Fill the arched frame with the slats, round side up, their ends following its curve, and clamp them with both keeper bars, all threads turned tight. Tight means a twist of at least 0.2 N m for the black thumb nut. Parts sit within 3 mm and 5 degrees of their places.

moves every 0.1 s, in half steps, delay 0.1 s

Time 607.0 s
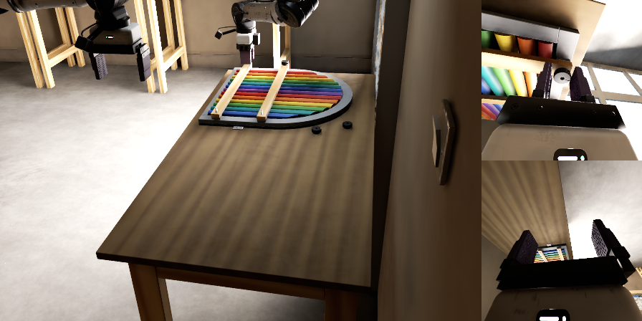C531 R430598508500600500403500523094e356552542 L496657694500600500513500599033e535592625

L501498498500390500500
L501500498499390502500
L500502500499390502500
L502502501500390500500e517474524
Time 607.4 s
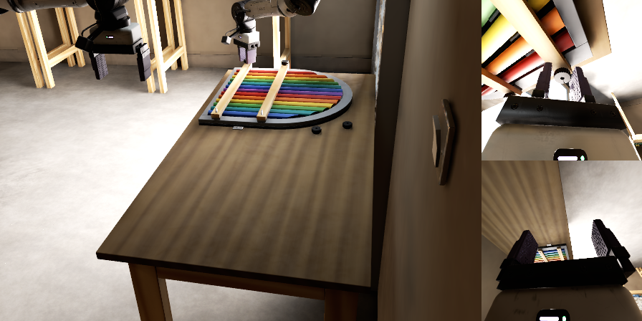C531 R431598508500600500403500523094e356552542 L496657694500600500434500576033e542585631

L500502500500392500500
L500502500500392500500
L501500503500392500500
L502500501500390500500
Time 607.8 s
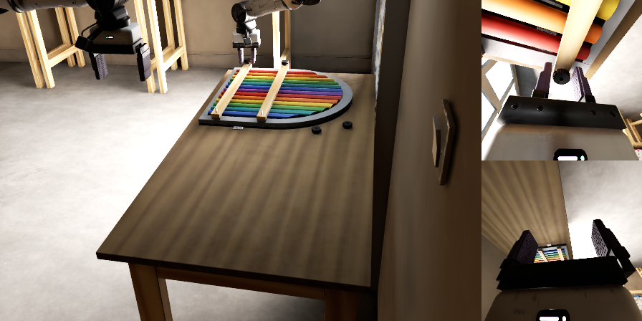C531 R430598508500600500403500523094e356552542 L496658694500600500400500503033e546579637

L500500500500390500500e509476524
L498500499500390500500
L498500499500390500500
L500500500500390500500
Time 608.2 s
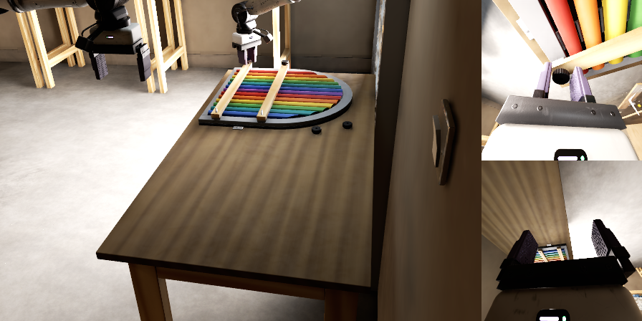C531 R430598508500600500403500523094e356552542 L496658694500600500431500427033e548573643

L500500500500392500500e502476526
L500500500500392500500
L500500500500390500500
L501498503500390500500e498476525
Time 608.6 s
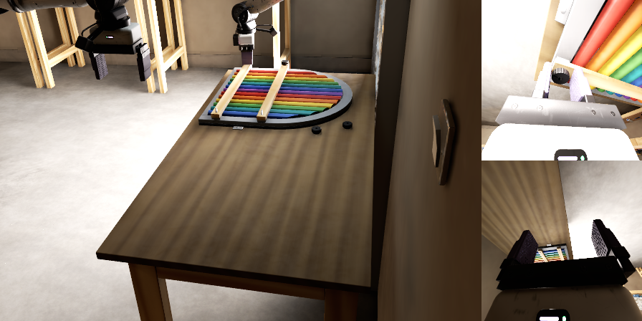C531 R430598508500600500403500523094e356552542 L496658694500600500508500400033e549567649

L499498502500392500500e499492510
L498500499500390500500e499498502
L501500498500390500500e499500502
L500500500500390500500e500500500
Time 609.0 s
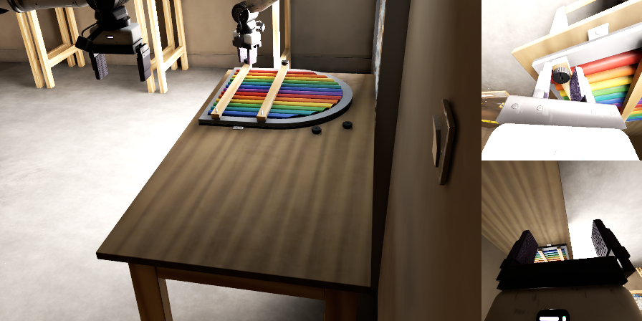C531 R430598508500600500403500523094e356552542 L496658694500600500579500439033e548564652

L500500500500400500483e499500502
L500500500500442500500
L500500500500482500500
L500500500
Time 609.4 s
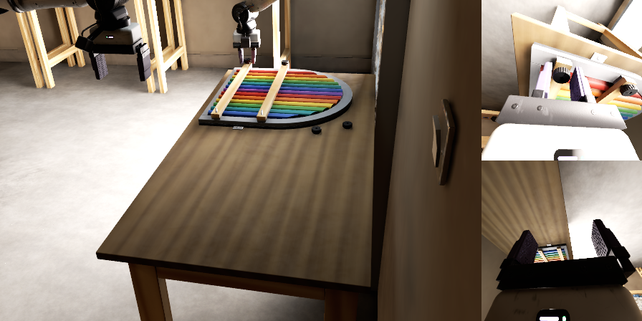C531 R430598508500600500403500523094e356552542 L496658694500600500600500491033e548564653

hold
hold
L500500500500510500500
L500500500500550500500
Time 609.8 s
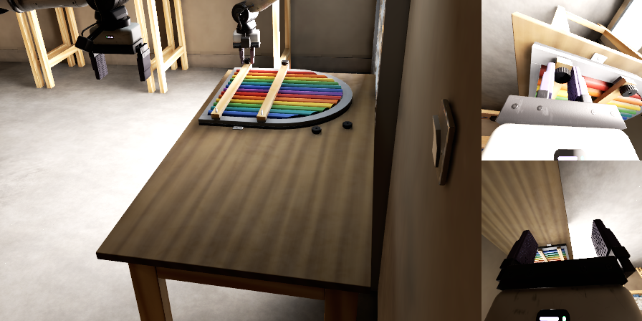C531 R430598508500600500403500523094e356552542 L496658694500600500600500491025e548564653

L500500500500590500500
L500500500500608500500e499530470
L502500501500610500500
L502500501500610500500
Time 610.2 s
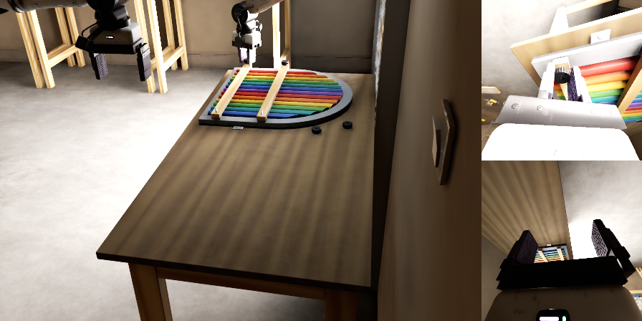C531 R430598508500600500403500523094e356552542 L496658694500600500572500431025e548568649

L503500499498610499500
L503500499498610499500e495530471
L503500499500610500500
L503500499500610500500
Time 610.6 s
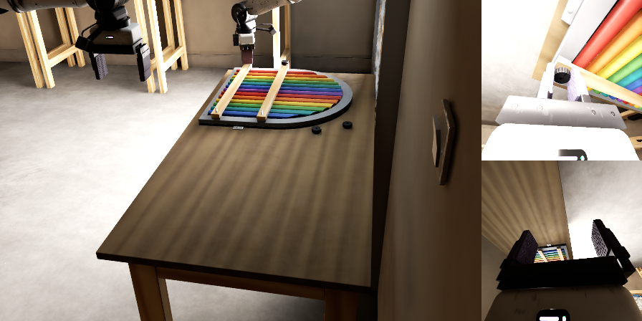C531 R430598508500600500403500523094e356552542 L496658694500600500497500400025e548574643

L503500497498608499500e488528471
L503500497498608499500
L503500497498610499500
L501500496498610499500
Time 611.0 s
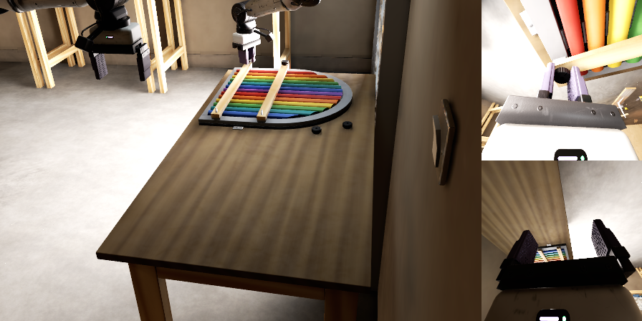C531 R430598508500600500403500523094e356552542 L496658694500600500424500435024e545580637

L501500496498610499500e480530471
L501500496498610499500
L501500496500610500500
L501500496500608500500e472528470
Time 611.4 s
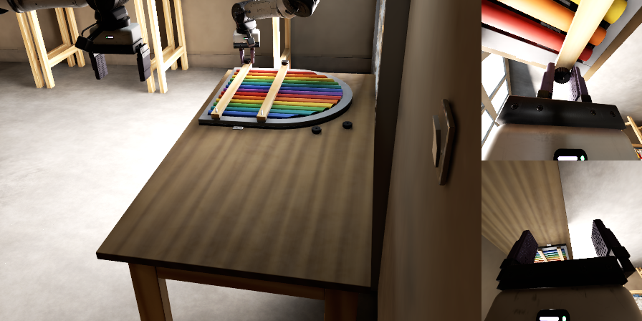C531 R430598508500600500403500523094e356552542 L496658694500600500401500513024e541586631

L499500496498608499500
L499500496498610499500e479520481
L499500496499610502500e494506494
L499500496499608502500e499502497
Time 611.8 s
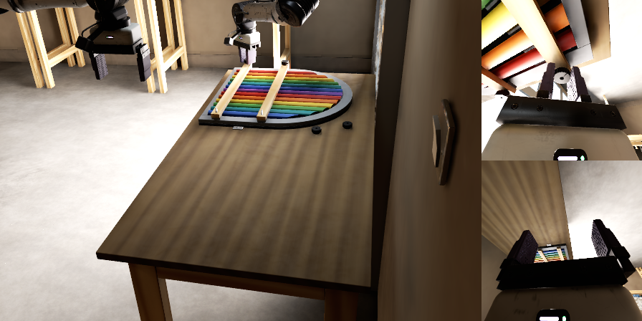C531 R430598508500600500403500523094e356552542 L496658694500600500443500582024e536591626

L499500497498610499500e496502499
L499500497498610499500e498502499
L499500497499598502500
L499500497500558500500
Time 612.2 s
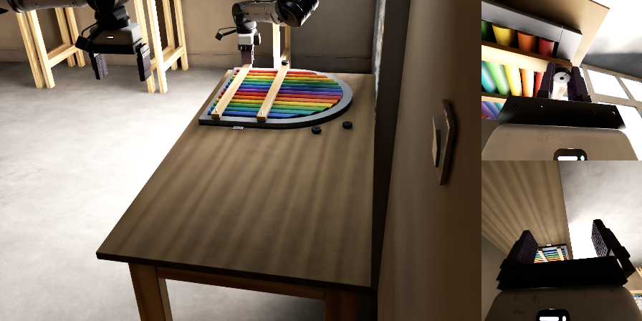C531 R430598508500600500403500523094e356552542 L496658694500600500522500598024e535592625

L499500497500520500500
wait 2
L499500497499498502510
L499500497500498500508
hold
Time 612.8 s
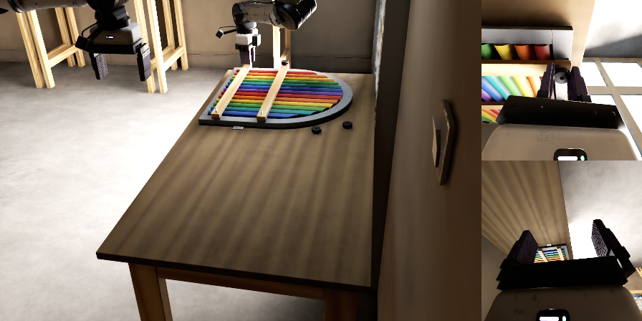C531 R430598508500600500403500523094e356552542 L496658694500600500538500592024e534593623

hold
hold
hold
L499500502499488502500
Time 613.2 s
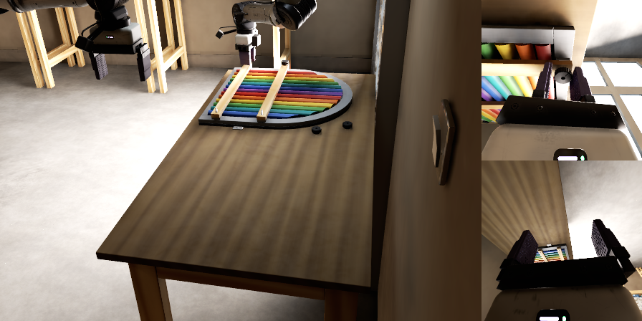C531 R430598508500600500403500523094e356552542 L496658694500600500538500593032e534593623

L499500502499448502500
L499498502500410500500
L502498501500394500500
L500500500500392500500
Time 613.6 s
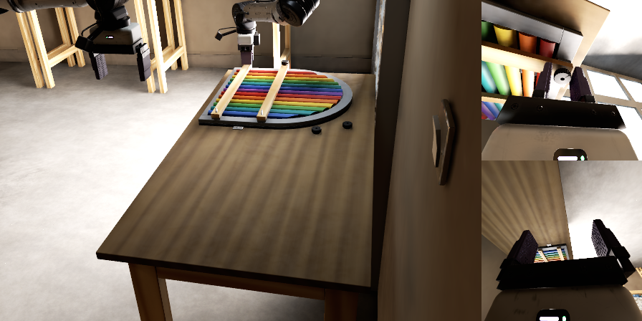C531 R431598508500600500403500523094e356552542 L496658694500600500502500600032e537590626

L500500500500390500500
L500500500500390500500
L500500500500390500500
L500500500500392500500
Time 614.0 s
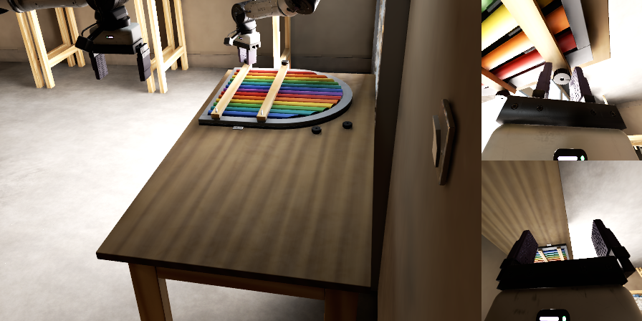C531 R430598508500600500403500523094e356552542 L496658694500600500427500568032e543584633

L500498500500390500500
L500498500500390500500e511476525
L500500500500390500500
L500502500498392499500
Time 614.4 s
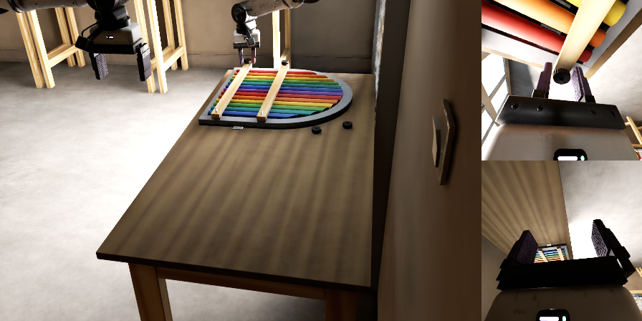C531 R431598508500600500403500523094e356552542 L496658694500600501400500492032e546577639

L502500501498392499500
L500498500500390500500
L500500500499390502500e505476523
L500500500500390500500
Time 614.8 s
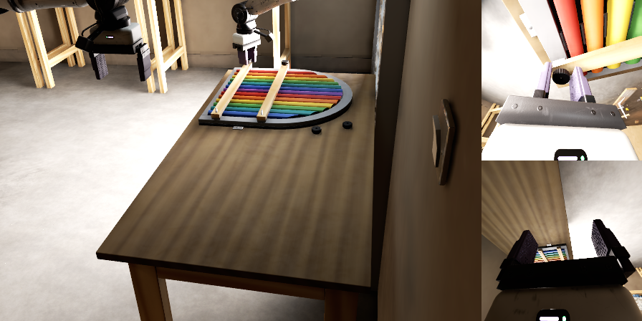C531 R431598508500600500403500523094e356552542 L496658694500600500439500421032e548571646

L500500500500390500500
L499498502500392500500
L500498500500392500500e500482519
L498500499500390500500e500494506
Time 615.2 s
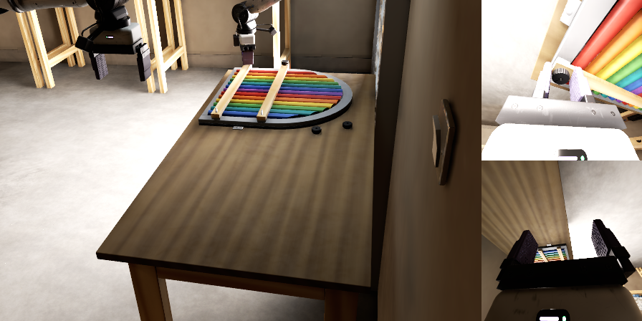C531 R431598508500600500403500523094e356552542 L496658694500600500518500402032e548565652

L500500500500390500500e500502500
L500500500500390500500e499498502
L500500500500390500500e500500500
L499500502500390500500e500500500
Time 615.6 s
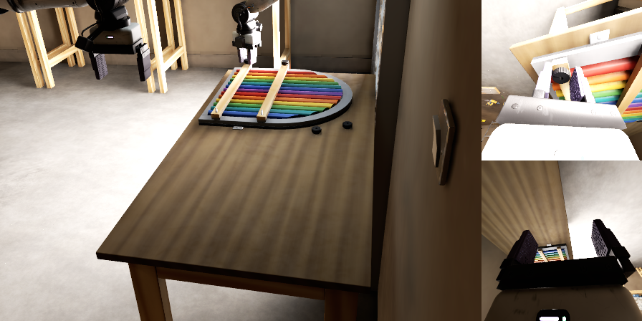C531 R430598508500600500403500523094e356552542 L496658694500600500585500447032e548564652

L500500500500390500500e499498502
L500500500500402500484
L500500500500442500500
L500500500500480500500
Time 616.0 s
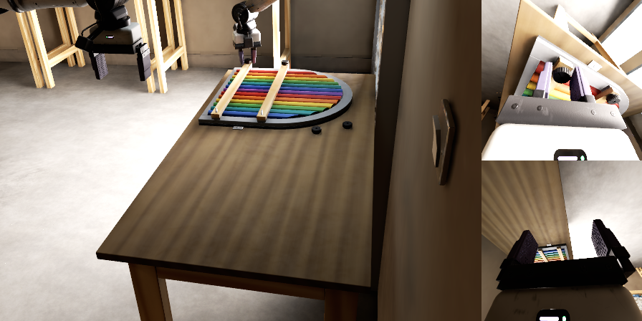C531 R431598508500600500403500523094e356552542 L496658694500600500597500525032e548563654

hold
hold
hold
hold
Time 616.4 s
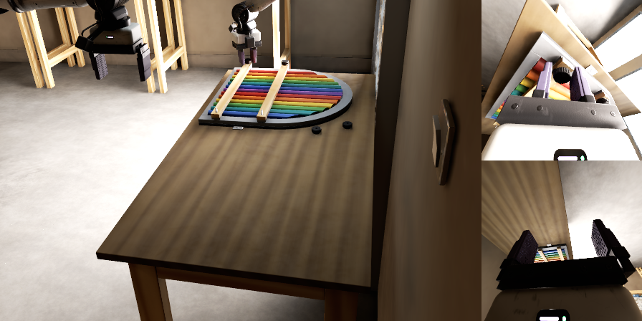C531 R430598508500600500403500523094e356552542 L496658694500600500594500533032e548562654

hold
hold
hold
L500500500500512500500
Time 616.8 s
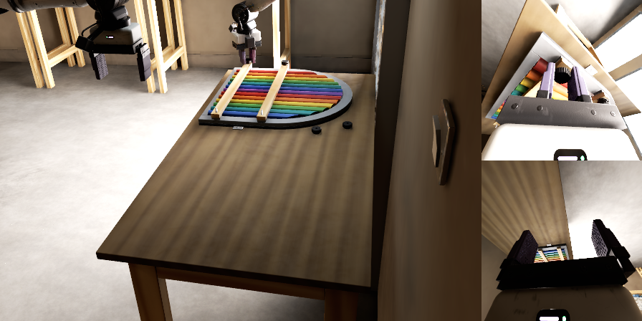C531 R431598508500600500403500523094e356552542 L496658694500600500594500533025e548562654

L500500500500552500500e502518482
L500500500500590500500
L500500500500606500500
L500500500500610500500
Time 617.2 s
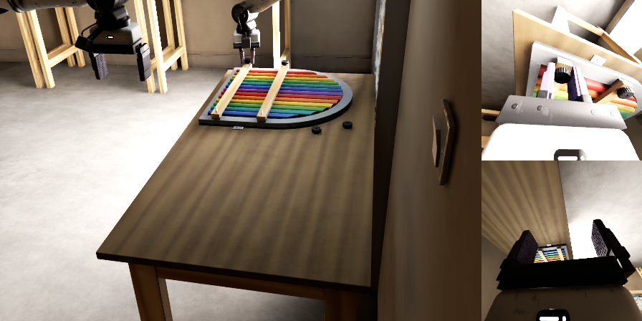C531 R430598508500600500403500523094e356552542 L496658694500600500599500487025e548566651

L500500500500610500500e499530470
L502500501500610500500
L502500501500610500500
L503500499500610500500e493526470
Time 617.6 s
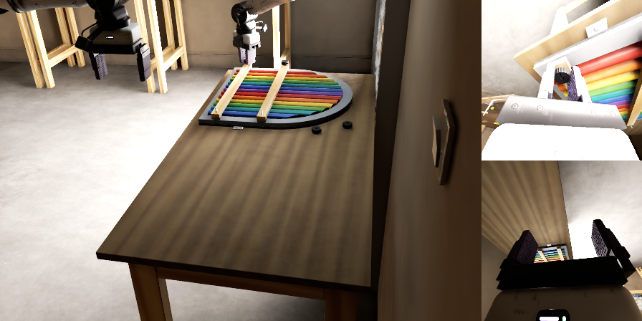C531 R430598508500600500403500523094e356552542 L496658694500600500556500417025e548572646

L503500499500610500500
L503500499500610500500
L503500499500608500500e490530472
L503500497500608500500
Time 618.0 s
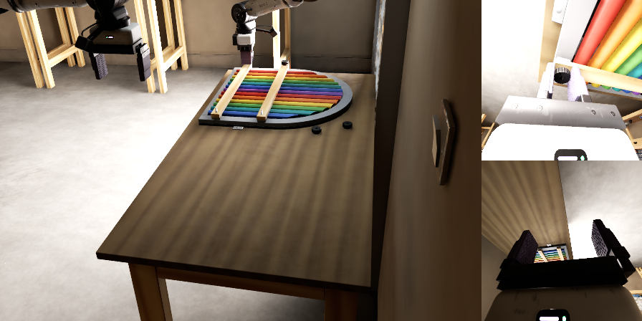C531 R430598508500600500403500523094e356552542 L496658694500600500477500403025e546577640

L503500497500610500500
L503500497498610499500e480528471
L501500496498610499500
L501500496498610499500
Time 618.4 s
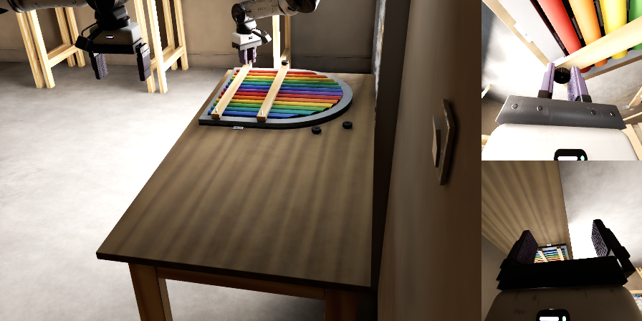C531 R430598508500600500403500523094e356552542 L496658694500600500412500452025e543584633

L501500496500610500500
L501500496500608500500e472530470
L501500496498608499500
L501500496498610499500e484516484
